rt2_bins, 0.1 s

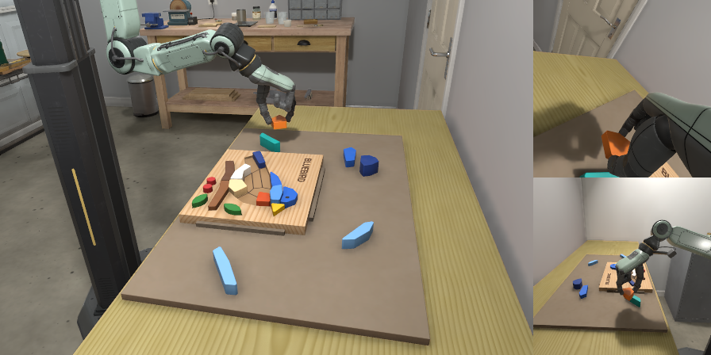R 493 -132 98, 4 1 -100, 100 7 4, 22, tips 20 27 149, 20 82 150, 8 53 76, -13 51 68. Base. Camera 390 -1269 509, 5 88 -47, 100 -7 -4

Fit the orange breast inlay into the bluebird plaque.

0 126 120 128 127 130 114 241 128 128 128 128 128 128 128 128 128 128 128 128 128 128 128
